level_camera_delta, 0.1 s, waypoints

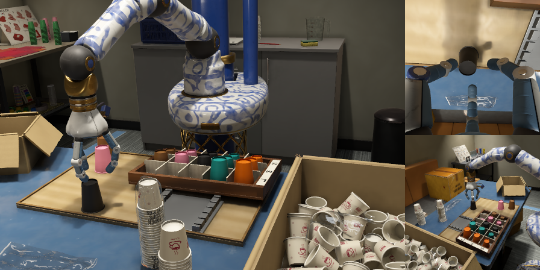R -275 435 989, 1 100 0, 68 0 -73, 57, tips 0 -36 146, 31 18 147, -32 18 146. Base. Camera 546, -1 34 94, 100 4 0

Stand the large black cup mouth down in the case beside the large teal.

R489506497498500501499t500500500i500500500m501499500 B500500500
